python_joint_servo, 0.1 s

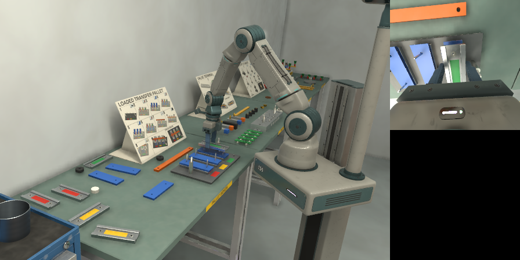R joints 57 37 -15 116 19 29 -35, 223 -424 71, 0 -1 -100, -77 -64 1, 52. Torso joints 603. Base. Camera 944 1000 691, -38 -86 -33, -92 39 7
arm.servo_j([0.987, 0.654, -0.264, 2.019, 0.323, 0.502, -0.604])
arm.gripper.move(0.052)
torso.move(0.603)
base.move(0.000, 0.000, 0.000)

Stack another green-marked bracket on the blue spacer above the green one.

arm.servo_j([0.994, 0.664, -0.256, 2.019, 0.329, 0.490, -0.609])
arm.gripper.move(0.041)
base.move(0.000, 0.000, 0.001)
